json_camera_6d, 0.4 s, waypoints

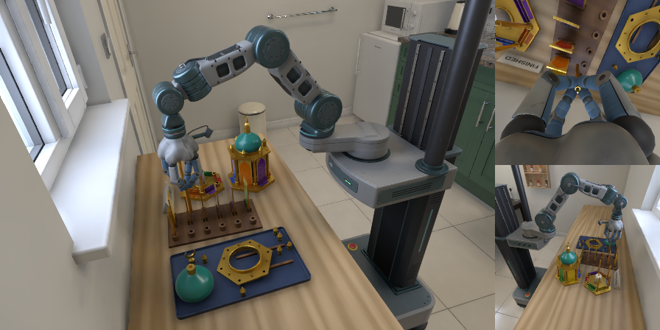R -184 52 943, 6 84 53, -24 53 -81, 3, tips 0 -11 156, 12 0 156, 0 11 156, -11 0 156. Base. Camera 730, -7 -84 -54
{"arm": {"position": [-0.184, 0.052, 0.943], "rotation": [0.970, 0.077, -0.231, -0.236, 0.531, -0.814], "gripper": 0.003, "thumb": [0.000, -0.011, 0.156], "index": [0.012, 0.000, 0.156], "middle": [0.000, 0.011, 0.156], "ring": [-0.011, 0.000, 0.156]}, "base": [0.000, 0.000, 0.000]}

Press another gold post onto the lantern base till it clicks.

{"arm": {"position": [-0.176, -0.084, 0.983], "rotation": [0.895, 0.187, -0.406, -0.441, 0.509, -0.739], "gripper": 0.000, "thumb": [0.000, 0.006, 0.146], "index": [-0.014, 0.000, 0.138], "middle": [0.000, -0.016, 0.138], "ring": [0.015, 0.000, 0.138]}, "base": [0.000, 0.000, 0.000]}
